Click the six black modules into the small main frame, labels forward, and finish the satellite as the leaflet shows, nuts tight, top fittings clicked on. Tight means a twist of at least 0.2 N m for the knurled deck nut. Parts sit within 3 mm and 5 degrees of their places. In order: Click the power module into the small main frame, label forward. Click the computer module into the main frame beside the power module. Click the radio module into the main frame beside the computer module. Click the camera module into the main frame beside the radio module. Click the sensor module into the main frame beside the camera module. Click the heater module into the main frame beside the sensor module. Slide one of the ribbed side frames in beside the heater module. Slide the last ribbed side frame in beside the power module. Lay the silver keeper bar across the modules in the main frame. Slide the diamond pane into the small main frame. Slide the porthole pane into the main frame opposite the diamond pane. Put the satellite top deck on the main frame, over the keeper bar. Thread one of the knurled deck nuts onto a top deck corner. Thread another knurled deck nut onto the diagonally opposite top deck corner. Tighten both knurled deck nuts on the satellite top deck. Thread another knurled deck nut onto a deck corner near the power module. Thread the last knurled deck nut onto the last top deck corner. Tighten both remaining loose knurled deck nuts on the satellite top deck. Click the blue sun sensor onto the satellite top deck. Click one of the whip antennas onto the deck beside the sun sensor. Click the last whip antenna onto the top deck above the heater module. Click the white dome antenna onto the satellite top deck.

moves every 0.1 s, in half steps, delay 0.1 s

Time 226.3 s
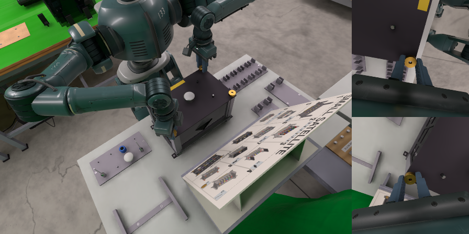C558 R484646325505600499540499592025e406581318 L512646398500600500461500592024e574586441

R500498500506608498500e500482506 L500500500500606500500
R500498500506606498500 L500498500500606500500
R500498500506606498500 L500498500500606500500
R500498500506606498500 L500498500500606500500
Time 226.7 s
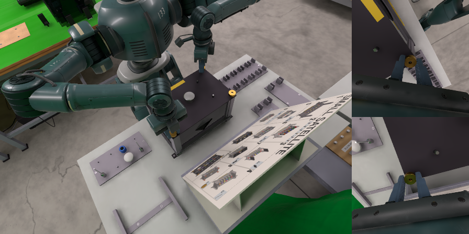C558 R484646324505600500593496537025e407578319 L512646398500600500537500593024e574589440

R500498500504608498500e499480508 L500498500500608500500e502512498
R500498500504606498500 L500498500500608500500
R500498500506608498500 L500498500500608500500
R500498500506608498500 L500498500500608500500e502512498
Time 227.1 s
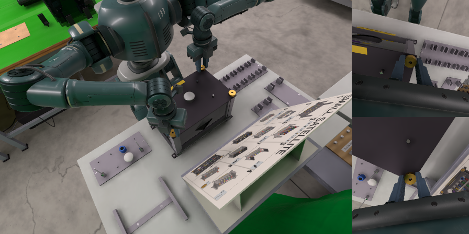C558 R484646324505600500592496460025e407574320 L512646399500600500592500540024e575593440

R500498500504608498500 L500498500500608500500
R500498500504594498500e503476512 L500498500500594500500
R500498500504574498500 L500498500500574500500
R500498500502548500500 L500498500500548500500
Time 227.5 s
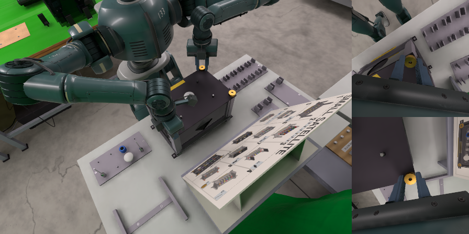C558 R483646325505600500546497411025e408570323 L512646399500600500597500474025e575596439

L500498500500524500500
hold
R500498500500500500500
hold
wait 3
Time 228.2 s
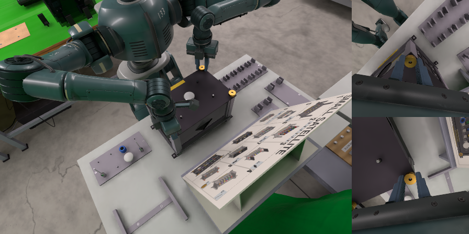C558 R483646325505600500538498407025e408570323 L512646398500600500594500465025e575596439

R500496500
hold
hold
R500496500500500500515
R500496500500500500508
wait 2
R500502500500488500500
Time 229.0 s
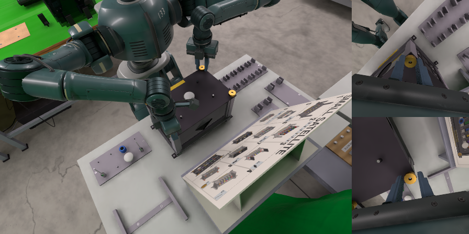C558 R484645324505600499537498407033e408569323 L512646398500600500594500465025e575596439

R500500500500468500500
R500500500498440500500
R500500500496414500500
R500502502494400502500
